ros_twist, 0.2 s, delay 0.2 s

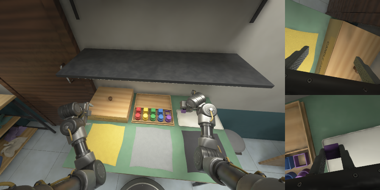R 619 -316 866, 41 -5 -91, -11 -99 0, 32. L 540 355 902, 48 0 -88, 88 0 48, 110. Base. Head 0 46. Camera 131 0 1515, 70 0 -72, 0 -100 0

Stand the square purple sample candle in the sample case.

right_twist: {linear: {x: -0.003, y: 0.199, z: 0.003}, angular: {x: 0.00, y: 0.00, z: 0.06}}
right_gripper: {position: 0.028}
left_twist: {linear: {x: 0.000, y: 0.000, z: 0.000}, angular: {x: 0.00, y: 0.00, z: 0.00}}
left_gripper: {position: 0.110}
cmd_vel: {linear: {x: 0.000, y: 0.000}, angular: {z: 0.00}}
head: {pan: 0.00, tilt: 0.00}
